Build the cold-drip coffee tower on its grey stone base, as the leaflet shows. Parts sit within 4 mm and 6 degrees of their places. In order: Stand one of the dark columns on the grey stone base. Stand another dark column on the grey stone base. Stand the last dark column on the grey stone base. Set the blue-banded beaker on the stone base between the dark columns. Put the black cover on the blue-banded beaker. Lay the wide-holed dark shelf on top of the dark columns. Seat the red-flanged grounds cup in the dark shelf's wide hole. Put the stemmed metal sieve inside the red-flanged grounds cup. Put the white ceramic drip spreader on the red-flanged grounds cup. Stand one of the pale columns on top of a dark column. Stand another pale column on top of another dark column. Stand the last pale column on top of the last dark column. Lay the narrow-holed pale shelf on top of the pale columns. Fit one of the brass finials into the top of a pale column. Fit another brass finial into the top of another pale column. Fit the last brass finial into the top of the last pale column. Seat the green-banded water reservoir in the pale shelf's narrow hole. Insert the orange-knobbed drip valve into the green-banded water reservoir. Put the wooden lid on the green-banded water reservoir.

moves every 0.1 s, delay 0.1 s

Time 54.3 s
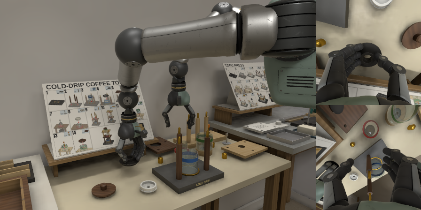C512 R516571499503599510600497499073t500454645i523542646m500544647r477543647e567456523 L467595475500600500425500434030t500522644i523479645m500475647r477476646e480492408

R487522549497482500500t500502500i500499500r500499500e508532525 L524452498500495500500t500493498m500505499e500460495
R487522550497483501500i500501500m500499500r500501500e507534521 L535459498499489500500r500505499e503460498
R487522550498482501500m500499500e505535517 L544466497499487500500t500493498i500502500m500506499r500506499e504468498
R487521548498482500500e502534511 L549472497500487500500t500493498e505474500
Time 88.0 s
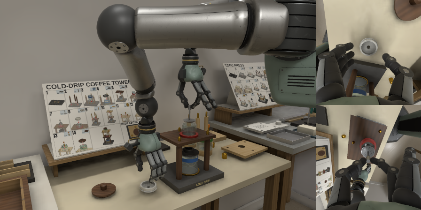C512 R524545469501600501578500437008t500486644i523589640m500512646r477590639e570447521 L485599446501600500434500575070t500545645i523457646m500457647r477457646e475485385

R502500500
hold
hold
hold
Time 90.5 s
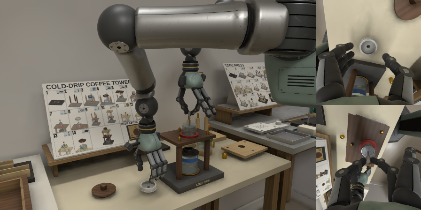C512 R524550469501600501578500437008t500486644i523589640m500512646r477590639e568450522 L485598446501600500434500575070t500545645i523457646m500457647r477457646e475485385

R501505500
R501504500
R502504500
R502504500
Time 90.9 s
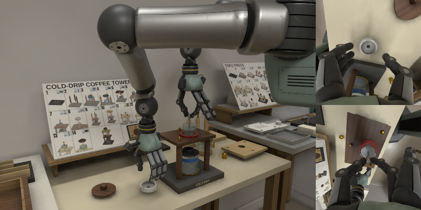C512 R524553469501600501578500437008t500486644i523589640m500512646r477590639e567452522 L485599446501600500434500575070t500545645i523457646m500457647r477457646e475485385

R502505501
R501505501
R501505500
R502504500
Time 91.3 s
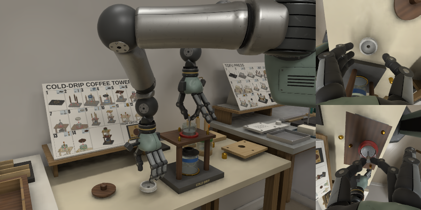C512 R524555469501600501578500437008t500486644i523589640m500512646r477590639e567453522 L485598446501600500434500575070t500545645i523457646m500457647r477457646e475485385

R502504500
R502504500
R502504500
R502505500
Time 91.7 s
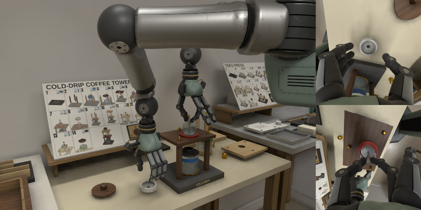C512 R524557469501600501578500437008t500486644i523589640m500512646r477590639e566455522 L485599446501600500434500575070t500545645i523457646m500457647r477457646e475485385

R501505500
R501505501
R502505501
R502503500
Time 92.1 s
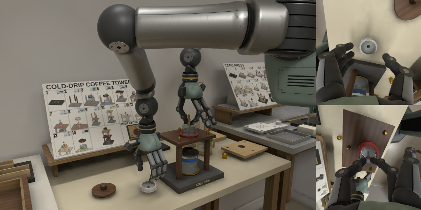C512 R524560469501600501578500437008t500486644i523589640m500512646r477590639e565456522 L485599446501600500434500575070t500545645i523457646m500457647r477457646e475485385

R502501500
hold
hold
Rt500506498m500491497r500499501
Rt500502499m500497499r500499500
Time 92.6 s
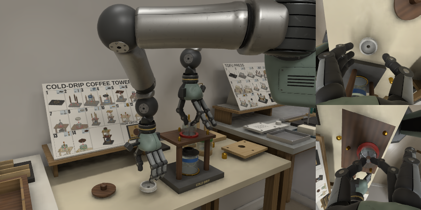C512 R524561469501600501578500437008t500486644i523589640m500512646r477590639e565457522 L485599446501600500434500575070t500545645i523457646m500457647r477457646e475485385

Rt500499500m500501500r500501500
hold
Rt500499500
Rt500499500m500501500
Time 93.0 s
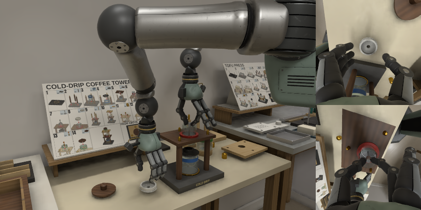C512 R524561469501600501578500437011t500485645i523589640m500514646r477589640e565457522 L485599446501600500434500575070t500545645i523457646m500457647r477457646e475485385

hold
hold
hold
R502488501 L501507500
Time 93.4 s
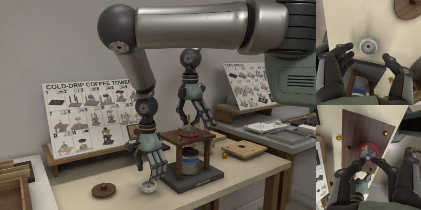C512 R524561469501600501578500437012t500484645i523589640m500514646r477590639e565457522 L485599446501600500434500575070t500545645i523457646m500457647r477457646e475485385

R503478505500499500500t500499500m500501500 L501515500500500501500t500498500i500502500m500501500r500502500
R506484521t500495500i500505496m500505500r500505496 L501520500i500501500r500501500
R509495538500498500500t500491500i500509493m500509500r500509493e522494525 L502521501t500494499i500503500m500503499r500503500
R512503548500497500500t500490500i500510492m500510500r500510493e526498530 L502519501t500497500i500503500m500503500r500503500
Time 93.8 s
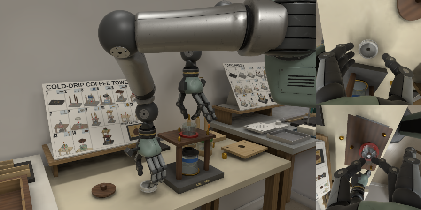C512 R525555472501600501578500438015t500483645i523590639m500516646r477591638e569454525 L485604446500600500434500575069t500544645i523457646m500458647r477457646e475488387

R513506550500497500500i500508493r500508494e527501530 L501513501t500495500i500506500m500505500r500506500
R513507550500497500500i500505495r500505496e528503529 L501507499t500493500i500508500m500508500r500508500
R512506548500497500500i500504497e528504527 Lt500490500i500510500m500510500r500510500
R512506548500497500500e527506524 Lt500489500i500511500m500511500r500511500
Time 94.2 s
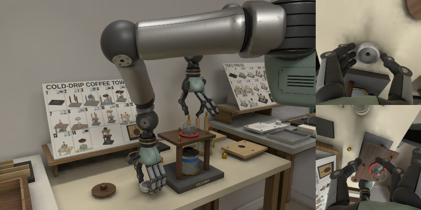C512 R530557494501600501581500442033t500474645i523600631m500525646r477602630e581453537 L485611446500600500434500575058t500539645i523463646m500463647r477463646e476492388

R512506549e528505522 Lt500501500i500512500m500499500r500512500
R512507549500498500500e527505519 Lt500497499i500499500m500503499r500499500
R512507550500497500500e526505517 Lt500492498i500497499m500506498r500497499
R512506550501497500500 Lt500487497i500498499m500507498r500498499
